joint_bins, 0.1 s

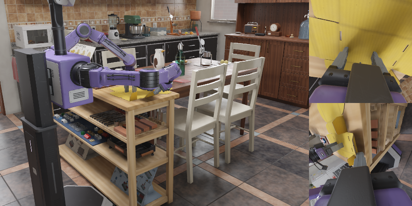R joints 92 62 83 91 -27 -78 41, 538 -207 63, 1 68 -74, 0 -74 -68, 0. L joints 131 -8 26 84 -2 -59 51, 531 40 15, 0 0 -100, 0 -100 0, 72. Torso joints 671. Base. Camera -640 -1480 571, 64 70 -32, 74 -68 -1

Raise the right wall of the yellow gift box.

139 118 125 131 119 123 148 0 128 128 128 128 128 128 128 196 128 128 128 128
